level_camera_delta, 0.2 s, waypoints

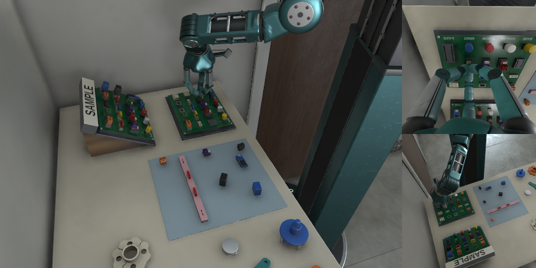R -7 553 820, 0 100 1, -21 0 -98, 0, tips 0 -7 153, 7 4 152, -7 4 153. Base. Camera 1370, 0 67 74, 100 0 0

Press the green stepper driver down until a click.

R500510500500500499501t500505498i495497497m506496497 B500500500
